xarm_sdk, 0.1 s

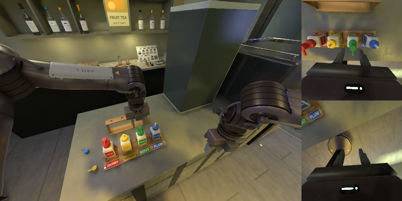R 341 -263 221, 0 0 -100, 8 -100 0, 44. L 483 63 212, 0 0 -100, 31 -95 0, 44. Base. Camera 143 -2 646, 78 0 -63, 0 -100 0
right.set_servo_cartesian([341.1, -263.1, 221.2, -179.9, 0.0, 4.9])
right.set_gripper_position(342)
left.set_servo_cartesian([483.2, 63.4, 211.6, 179.8, 0.0, 18.1])
left.set_gripper_position(343)
base.move(0.0, 0.0, 0.0)

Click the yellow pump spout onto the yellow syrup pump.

right.set_servo_cartesian([340.5, -263.6, 221.3, -180.0, 0.0, 4.9])
left.set_servo_cartesian([467.7, 86.7, 236.3, 180.0, 0.1, 7.2])
left.set_gripper_position(374)
base.move(0.1, 0.0, 0.0)
